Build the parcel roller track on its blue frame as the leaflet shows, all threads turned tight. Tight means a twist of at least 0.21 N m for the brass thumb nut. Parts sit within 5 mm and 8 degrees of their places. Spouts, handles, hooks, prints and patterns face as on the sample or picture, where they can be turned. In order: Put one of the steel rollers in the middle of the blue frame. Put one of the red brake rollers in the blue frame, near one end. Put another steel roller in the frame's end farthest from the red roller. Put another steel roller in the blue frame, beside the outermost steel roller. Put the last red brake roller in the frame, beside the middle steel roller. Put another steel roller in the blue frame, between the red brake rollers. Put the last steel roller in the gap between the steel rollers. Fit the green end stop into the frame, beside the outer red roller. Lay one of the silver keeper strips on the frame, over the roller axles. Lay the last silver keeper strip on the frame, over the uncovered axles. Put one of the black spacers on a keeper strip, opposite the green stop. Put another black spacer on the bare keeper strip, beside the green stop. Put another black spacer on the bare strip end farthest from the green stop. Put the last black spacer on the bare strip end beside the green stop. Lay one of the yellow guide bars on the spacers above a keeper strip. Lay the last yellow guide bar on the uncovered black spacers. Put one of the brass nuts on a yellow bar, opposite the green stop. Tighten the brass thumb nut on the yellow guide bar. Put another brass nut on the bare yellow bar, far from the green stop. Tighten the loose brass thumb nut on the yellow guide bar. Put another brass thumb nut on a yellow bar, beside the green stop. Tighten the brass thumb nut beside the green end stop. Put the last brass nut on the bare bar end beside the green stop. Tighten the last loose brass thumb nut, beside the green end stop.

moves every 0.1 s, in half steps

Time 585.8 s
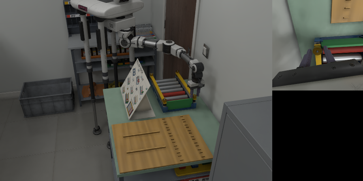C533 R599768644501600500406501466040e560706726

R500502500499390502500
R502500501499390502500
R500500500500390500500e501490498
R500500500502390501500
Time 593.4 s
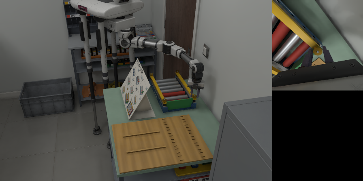C533 R600768644501600500594499466027e560707726

hold
hold
hold
R497500501500520500500
R497500501500562500500
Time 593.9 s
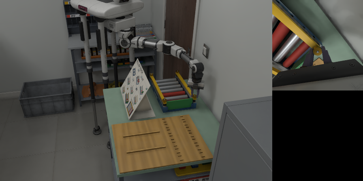C533 R600768644501600500592499462027e560707726

R498500499500596500500e500498500
R498500499500610500500
R497500501500612500500
R497500501500612500500e502498501
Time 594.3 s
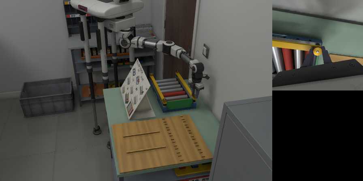C533 R600768644501600500545500411027e560708726

R497500501500612500500
R497500501500612500500
R497500501500612500500e501502498
R497500501500612500500
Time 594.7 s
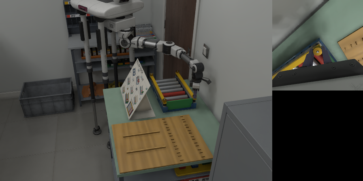C533 R600768644501600500478500403027e559708726

R497500501500612500500
R497500501500612500500e501496503
R496500502500612500500
R496500502500612500500
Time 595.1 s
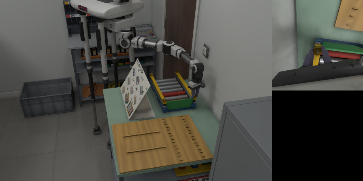C533 R600768644500600500410500456027e559707726

R496500502500612500500e503498499
R496500502500612500500
R498500503500592500500
R498500503500552500500
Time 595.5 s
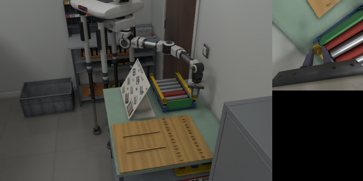C533 R599769644500600500404500528027e559708726

hold
hold
R500500500
hold
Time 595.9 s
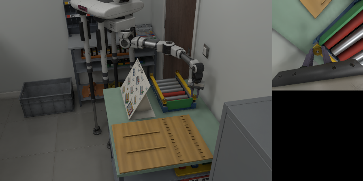C533 R599769644500600500406500535027e559708726

hold
hold
R499500502500500500513
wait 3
R500498500
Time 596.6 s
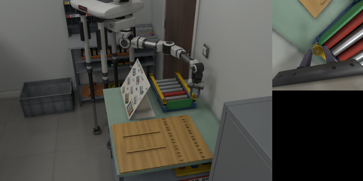C533 R599768644500600500406500535040e559708726

hold
R500500500500498500500
R500502500500470500500
R499502502500428500500
